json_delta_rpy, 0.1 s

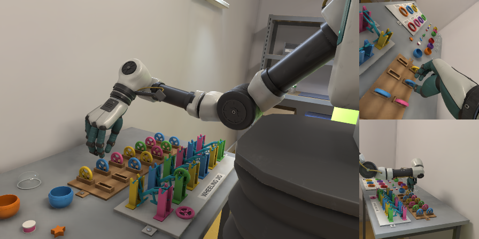R 550 -135 73, 14 0 -99, 0 100 0, 16, tips 15 31 124, 24 62 125, 6 62 125, -10 40 66, -21 39 59. Base. Camera 93 383 359, 41 -87 -26, -89 -45 10

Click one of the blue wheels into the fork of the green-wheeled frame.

{"arm": {"position": {"x": -0.2, "y": 0.4, "z": -7.1}, "grip": 0.08}}
